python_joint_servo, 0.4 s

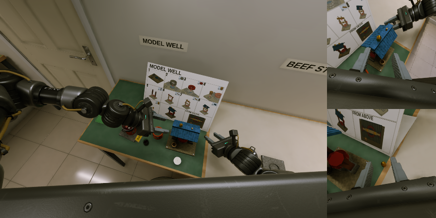R joints 3 59 -73 130 40 -41 -149, 369 -264 66, 75 25 -62, 31 -95 0, 41. L joints 77 32 -106 129 -22 -22 -103, 375 -20 210, 6 -79 -60, -100 -8 0, 50. Torso joints 874. Base. Camera 122 -4 708, 56 -3 -83, -5 -100 0
right.servo_j([0.053, 1.027, -1.277, 2.274, 0.696, -0.718, -2.597])
right.gripper.move(0.041)
left.servo_j([1.350, 0.561, -1.846, 2.251, -0.377, -0.377, -1.794])
left.gripper.move(0.050)
torso.move(0.874)
base.move(0.000, 0.000, 0.000)

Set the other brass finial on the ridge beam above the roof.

right.servo_j([0.077, 0.980, -1.278, 2.168, 0.650, -0.683, -2.537])
left.servo_j([1.349, 0.560, -1.846, 2.248, -0.376, -0.375, -1.794])
